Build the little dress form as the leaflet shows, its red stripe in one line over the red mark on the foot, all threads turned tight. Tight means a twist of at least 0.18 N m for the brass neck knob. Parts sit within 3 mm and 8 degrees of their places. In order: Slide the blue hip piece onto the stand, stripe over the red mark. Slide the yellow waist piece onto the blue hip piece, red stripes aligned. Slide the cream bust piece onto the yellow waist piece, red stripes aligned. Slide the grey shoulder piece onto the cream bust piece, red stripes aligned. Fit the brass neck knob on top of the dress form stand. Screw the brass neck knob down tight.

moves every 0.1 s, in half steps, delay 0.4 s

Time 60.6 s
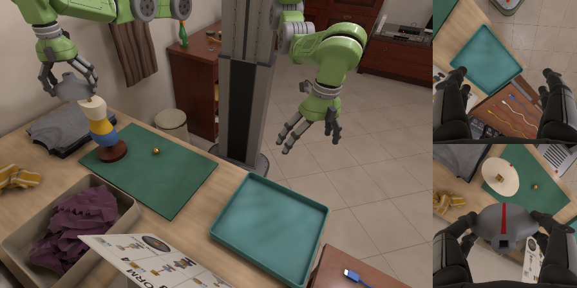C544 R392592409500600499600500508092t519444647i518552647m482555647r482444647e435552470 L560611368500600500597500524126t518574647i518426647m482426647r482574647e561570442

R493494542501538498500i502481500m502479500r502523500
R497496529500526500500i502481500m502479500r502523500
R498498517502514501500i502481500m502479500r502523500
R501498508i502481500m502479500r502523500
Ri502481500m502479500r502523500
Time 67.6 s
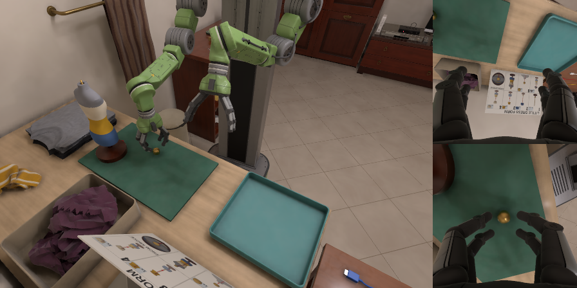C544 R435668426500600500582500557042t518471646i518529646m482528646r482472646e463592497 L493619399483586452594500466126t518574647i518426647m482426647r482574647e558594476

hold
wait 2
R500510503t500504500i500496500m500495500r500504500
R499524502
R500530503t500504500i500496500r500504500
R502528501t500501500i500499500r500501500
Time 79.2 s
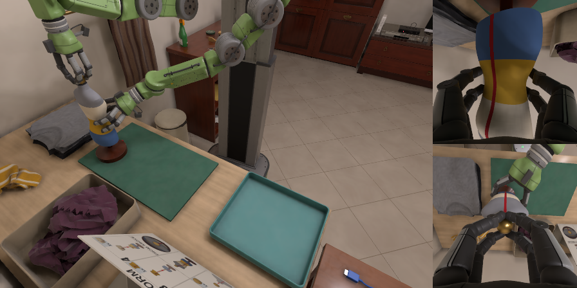C544 R387595427500600501583500444000t520495645i518507645m482507645r482493645e437554482 L388638427417535456547500412075t518546647i518455647m482456647r482537647e512590469

R502496501500602500500e497498497
R502496501500602500500e497498497
R503496503502604501500e498500499
R503496503500604503500e498500499
R502496501499604502500e498500499
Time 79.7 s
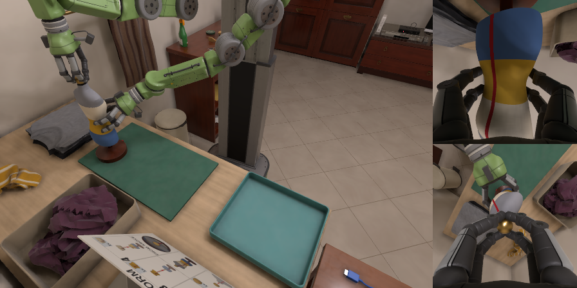C544 R387595427500600500491500400000t520495645i518507645m482507645r482493645e437554482 L388638427417535456547500412075t518546647i518455647m482456647r482537647e512590469

R503496503499602502500
R503496503500602500500e494512495
R504496501500600500500
R504496501500584500500
R503496503500562500500
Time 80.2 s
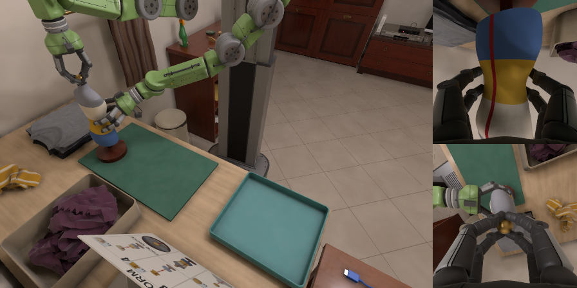C544 R387595427500600500417500444000t520495645i518507645m482507645r482493645e437554482 L388638427417535456547500412075t518546647i518455647m482456647r482537647e512590469

R503496503500532500500
hold
hold
Rt499509496i500487494m500487494r500512494
R504496501500496500500t499504497i500492496m500492496r500507496
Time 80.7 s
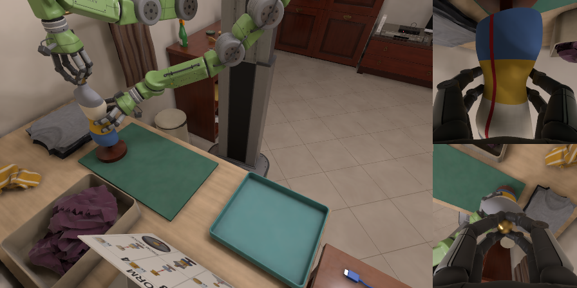C544 R387595427500600500401500516000t520495645i518507645m482507645r482493645e436558481 L388638427417535456547500412075t518546647i518455647m482456647r482537647e512590469

R504496501500494500500t499495500i500502500m500503500r500497500
R504496501502488501500t499489501i500509501m500510501r500491501
R504496501500472500500t499488502i500510502m500511502r500490502
R504498501500450500500t499490502i500510502m500511502r500491502
R503500503500426500500t500497501i500505501m500505501e503482503
R502498501500406500500i500501500m500501500r500499500 Le500504500
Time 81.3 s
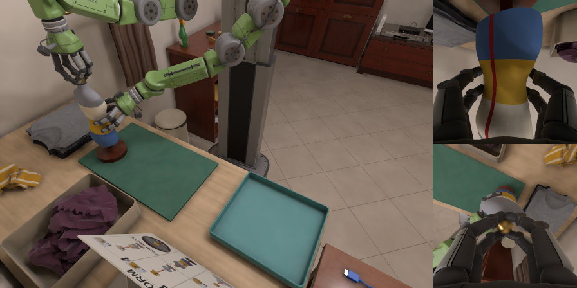C544 R387595427500600501401500514001t519492645i518509645m482508645r482491645e436558481 L388638427417535456547500412075t518546647i518455647m482456647r482537647e512590469

R502498501500398500500
R504498501500396500500
R504498501500394500500m500499500r500501500
R504500501500396500500
R504498501500396500500
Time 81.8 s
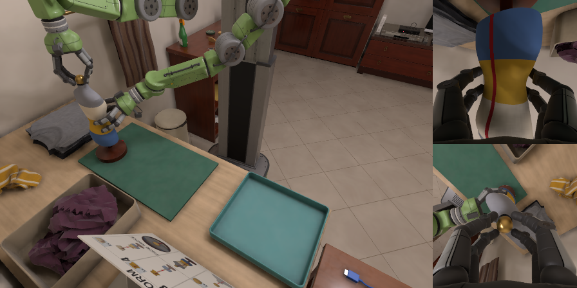C544 R387595427500600501408500460021t519481647i518519647m482519647r482481647e437554482 L388638427417535456547500412075t518546647i518455647m482456647r482537647e512590469

R504498501500396500500e498494499
R502498501500396500500e495504496
R502498501500396500500
R503498503500396500500e497496497
R504498501500396500500e497502497
